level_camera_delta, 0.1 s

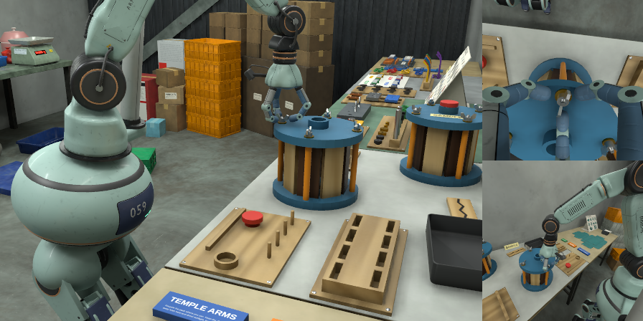R 107 329 1237, -1 100 0, 72 1 69, 35, tips 0 -26 133, 22 12 133, -22 13 132. Base. Camera 516, 0 33 94, 100 0 0

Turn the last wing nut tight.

R501500500500443500500t500500500i500500500m500500500 B500500500
